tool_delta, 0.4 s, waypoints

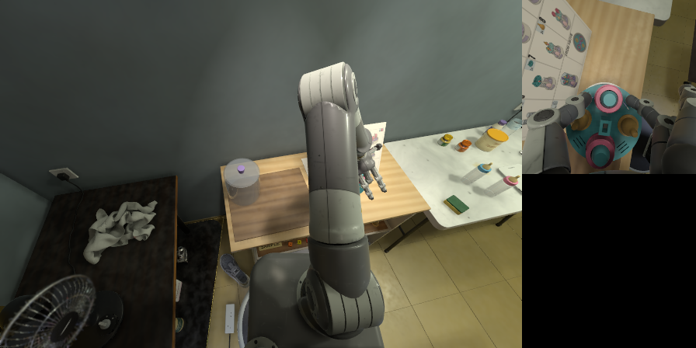R 459 800 560, 43 90 12, 35 -4 -94, 60, tips 0 -43 176, 30 117 163, 0 40 178, -30 119 162. Camera 1034, 0 82 57, 100 0 0

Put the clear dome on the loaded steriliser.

R473477434508501484501t500501500i500507495m500500500r500505496
